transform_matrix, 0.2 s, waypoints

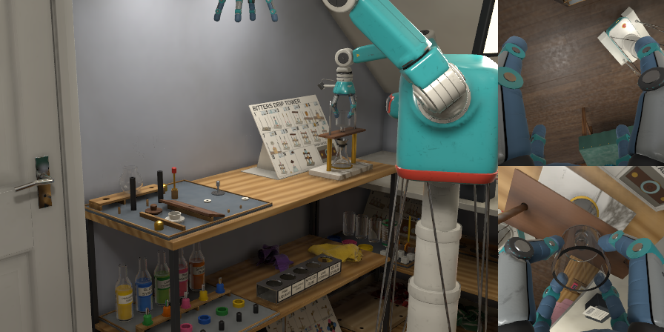R 347 -646 1090, 0 0 -100, -66 -75 0, 50, tips 0 -32 123, 32 0 123, 0 32 123, -32 0 123. L 504 238 1464, 0 0 -100, 0 -100 0, 126, tips 0 73 123, 73 0 123, 0 -73 123, -73 0 123. Base. Camera 91 1849 1493, 24 -94 -24, -97 -24 0
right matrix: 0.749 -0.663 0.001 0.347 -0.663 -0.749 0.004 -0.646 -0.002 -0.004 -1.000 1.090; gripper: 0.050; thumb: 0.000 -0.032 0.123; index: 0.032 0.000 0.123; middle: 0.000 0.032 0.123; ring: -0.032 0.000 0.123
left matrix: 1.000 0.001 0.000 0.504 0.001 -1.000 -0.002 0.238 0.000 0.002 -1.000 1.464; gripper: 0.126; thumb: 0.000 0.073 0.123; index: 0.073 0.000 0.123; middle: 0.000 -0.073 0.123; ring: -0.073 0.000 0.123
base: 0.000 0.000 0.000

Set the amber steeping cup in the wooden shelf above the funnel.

right matrix: 0.749 -0.662 0.001 0.347 -0.662 -0.749 0.004 -0.645 -0.002 -0.004 -1.000 1.084; gripper: 0.035; thumb: 0.000 -0.020 0.120; index: 0.015 -0.001 0.118; middle: 0.001 0.015 0.118; ring: -0.016 -0.001 0.118
left matrix: 1.000 0.001 -0.001 0.504 0.001 -1.000 -0.002 0.238 -0.001 0.002 -1.000 1.464
base: 0.000 0.000 0.001
